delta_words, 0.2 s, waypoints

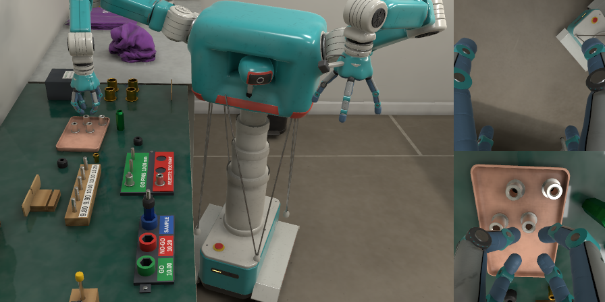R -403 733 1365, -1 100 0, 74 0 -67, 30, tips 0 -22 123, 22 0 123, 0 22 123, -21 0 123. L 307 499 1014, 0 100 0, -95 0 31, 126, tips 0 73 123, 73 0 123, 0 -73 123, -73 0 123. Base. Camera 820, 3 54 84, 100 -5 0

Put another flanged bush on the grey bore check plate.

R left 1 down 29 near 1t500500500i500500500m500500500r500500500 L right 0 B500500500
